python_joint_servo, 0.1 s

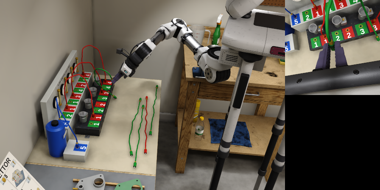R joints 43 107 -81 126 72 -74 79, 725 182 248, 60 17 -78, 20 -98 -6, 12. Torso joints 660. Base. Camera 166 1473 1087, 25 -80 -55, -94 -33 5
arm.servo_j([0.754, 1.860, -1.413, 2.191, 1.250, -1.291, 1.378])
arm.gripper.move(0.012)
torso.move(0.660)
base.move(0.000, 0.000, 0.000)

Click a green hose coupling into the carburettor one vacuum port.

arm.servo_j([0.645, 1.831, -1.535, 2.206, 1.035, -1.280, 1.520])
arm.gripper.move(0.000)
